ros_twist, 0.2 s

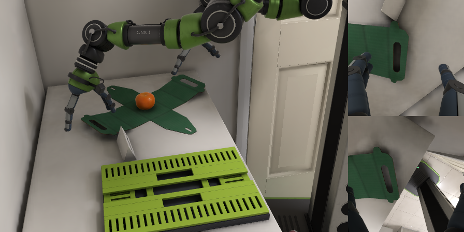R 395 -174 63, 0 -1 -100, -71 -71 1, 126, tips 0 -103 127, 12 102 129, -12 102 129. L 700 161 63, -1 0 -100, 70 71 -1, 126, tips 0 74 145, 12 -73 146, -12 -73 147. Base. Camera 377 1190 686, 7 -85 -52, -100 -5 -4

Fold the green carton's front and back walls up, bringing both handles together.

right_twist: {linear: {x: -0.043, y: -0.013, z: -0.008}, angular: {x: 0.00, y: 0.01, z: -0.13}}
right_gripper: {position: 0.126}
right_thumb: {thumb_x: 0.000, thumb_y: 0.000, thumb_z: 0.000}
right_index: {index_x: 0.000, index_y: 0.000, index_z: 0.000}
right_middle: {middle_x: 0.000, middle_y: 0.000, middle_z: 0.000}
left_twist: {linear: {x: 0.002, y: -0.005, z: 0.005}, angular: {x: -0.27, y: 0.03, z: 0.09}}
left_gripper: {position: 0.112}
left_thumb: {thumb_x: 0.000, thumb_y: -0.068, thumb_z: 0.002}
left_index: {index_x: 0.000, index_y: 0.064, index_z: 0.000}
left_middle: {middle_x: 0.000, middle_y: 0.063, middle_z: 0.001}
cmd_vel: {linear: {x: 0.000, y: 0.000}, angular: {z: 0.00}}
